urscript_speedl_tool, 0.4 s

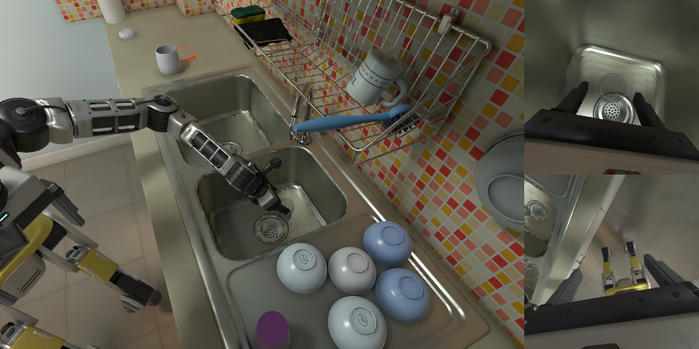R -307 373 171, 0 100 0, -35 0 -94, 110. L 48 734 515, 51 83 23, 42 0 -91, 80. Camera 1524, 0 76 64, 100 1 0

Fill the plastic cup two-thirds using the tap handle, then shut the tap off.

speedl(in_tool([0.000, 0.000, 0.000, 0.00, 0.00, 0.00]), a=5) # right
rq_move(0) # right
speedl(in_tool([0.142, -0.066, -0.179, -0.02, 0.30, -0.02]), a=5) # left
rq_move(68) # left
